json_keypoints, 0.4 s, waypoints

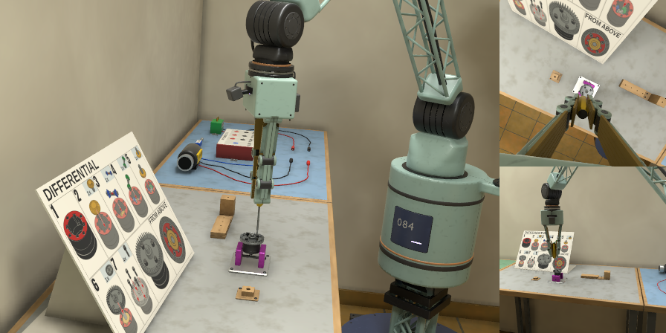R 858 -17 177, 0 0 -100, -60 -80 0, 21. Base. Camera 1839 758 584, -74 -61 -28, -65 76 7
{"arm": {"points": [858.0, -16.2, 296.5, 870.2, -0.4, 176.4, 845.8, -32.9, 176.6]}, "base": [0.0, 0.0, 0.000]}

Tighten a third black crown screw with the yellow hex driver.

{"arm": {"points": [857.6, -16.6, 290.8, 858.4, -6.1, 170.8, 858.3, -26.2, 170.8]}}
